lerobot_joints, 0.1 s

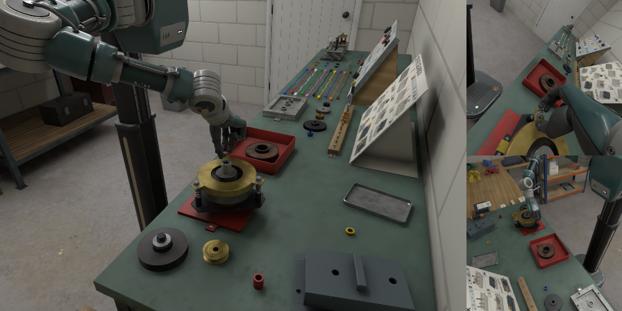R joints 87 74 -114 115 114 -45 -67, 381 -201 123, 0 -1 -100, 2 100 -1, 21, tips 15 29 124, 24 65 125, 7 65 126, -10 40 66, -22 39 60. Torso joints 826. Base. Camera 713 -848 534, -37 78 -51, 91 42 -2
{"j1.pos": 86.7, "j2.pos": 74.4, "j3.pos": -113.6, "j4.pos": 115.0, "j5.pos": 113.9, "j6.pos": -45.3, "j7.pos": -67.0, "grip.pos": 22, "thumb_x.pos": 14.6, "thumb_y.pos": 28.8, "thumb_z.pos": 124.3, "index_x.pos": 24.2, "index_y.pos": 64.7, "index_z.pos": 124.9, "middle_x.pos": 6.6, "middle_y.pos": 65.1, "middle_z.pos": 125.6, "ring_x.pos": -10.0, "ring_y.pos": 40.4, "ring_z.pos": 66.1, "little_x.pos": -21.7, "little_y.pos": 39.3, "little_z.pos": 59.6, "t1.pos": 826.1, "forward.pos": 0.0, "left.pos": 0.0, "turn_left.pos": 0.0}

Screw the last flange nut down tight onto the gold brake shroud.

{"j1.pos": 84.5, "j2.pos": 65.5, "j3.pos": -109.5, "j4.pos": 106.6, "j5.pos": 120.8, "j6.pos": -63.9, "j7.pos": -93.4, "grip.pos": 22, "thumb_x.pos": 14.5, "thumb_y.pos": 28.8, "thumb_z.pos": 124.3, "index_x.pos": 24.1, "index_y.pos": 64.8, "index_z.pos": 124.9, "middle_x.pos": 6.6, "middle_y.pos": 65.1, "middle_z.pos": 125.6, "ring_x.pos": -10.0, "ring_y.pos": 40.4, "ring_z.pos": 66.2, "little_x.pos": -21.6, "little_y.pos": 39.3, "little_z.pos": 58.9, "t1.pos": 826.2, "forward.pos": 0.1, "left.pos": 0.1, "turn_left.pos": 0.0}
